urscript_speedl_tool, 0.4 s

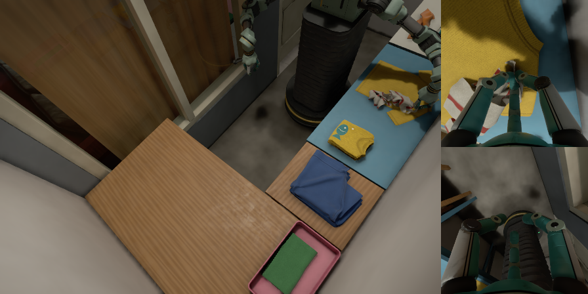R -20 1298 1189, 0 100 0, 22 0 98, 33, tips 0 -24 147, 21 12 147, -21 12 147. L 893 1399 885, 0 100 0, 75 0 -67, 0, tips 0 8 149, 4 -4 147, -6 -4 148. Base. Camera 2204, -14 88 45, 99 16 0

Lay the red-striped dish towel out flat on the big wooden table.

speedl(in_tool([0.000, 0.000, 0.000, 0.00, 0.00, 0.00]), a=5) # right
rq_move(197) # right
set_thumb([0.000, 0.000, 0.000]) # right
set_index([0.000, 0.000, 0.000]) # right
set_middle([0.000, 0.000, 0.000]) # right
speedl(in_tool([-0.003, -0.005, -0.056, 0.00, 0.00, 0.00]), a=5) # left
rq_move(174) # left
set_thumb([0.000, 0.000, 0.000]) # left
set_index([0.000, 0.000, 0.000]) # left
set_middle([0.000, 0.000, 0.000]) # left
set_base([0.000, 0.000, 0.000])
